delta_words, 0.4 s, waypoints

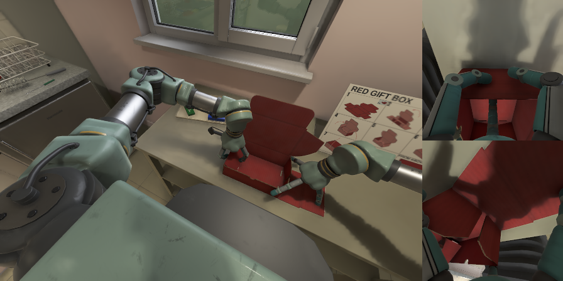R 307 567 228, -31 95 7, -10 3 -99, 142, tips 0 -109 127, 96 55 128, -96 55 128. L 80 546 349, 0 100 0, -8 0 100, 49, tips 0 38 140, 12 -3 136, -41 -23 147. Base. Head 27 52. Camera 596, 0 79 62, 100 0 0

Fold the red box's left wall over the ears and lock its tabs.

R left 2 down 6 near 1 tipaway 1 ccw 1 tipleft 2t500498498i493494507m500500500 L right 2 tipaway 0 close 24t500494497i491501493m509504499 B500500499
